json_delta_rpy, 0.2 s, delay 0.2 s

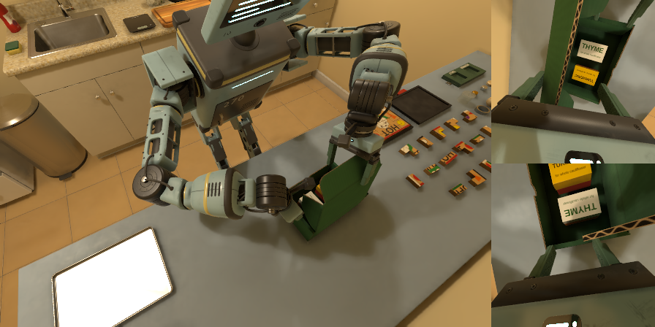R 554 -129 946, 1 44 -90, 100 -1 0, 69. L 588 24 1062, 28 -15 -95, -96 -2 -28, 100. Base. Camera 718 -391 1584, -48 31 -82, 56 83 -2

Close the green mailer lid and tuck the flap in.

{"right": {"grip": 0.64}, "left": {"position": {"x": -28.3, "y": -14.5, "z": -9.6}, "rotation": {"roll": 3.4, "pitch": 6.5, "yaw": 0.3}}}
